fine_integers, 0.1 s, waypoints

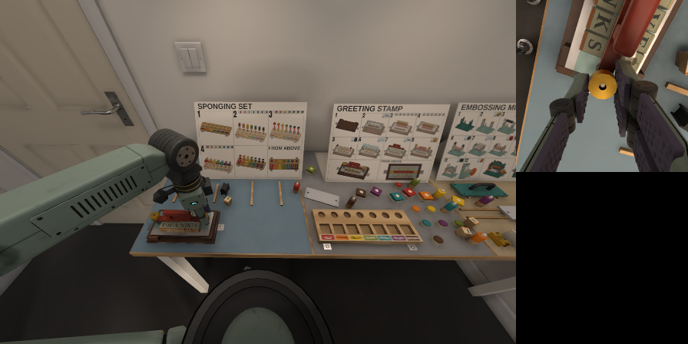R 503 164 85, 0 0 -100, 94 34 1, 23. Base. Head 0 46. Camera 237 0 541, 70 0 -72, 0 -100 0
50339,16350,8452,18011,25704,65,2331,0,0,0,-5,7991

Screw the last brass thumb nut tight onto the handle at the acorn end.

50272,16284,8510,21756,22604,64,1436,35,45,-1,-36,7997
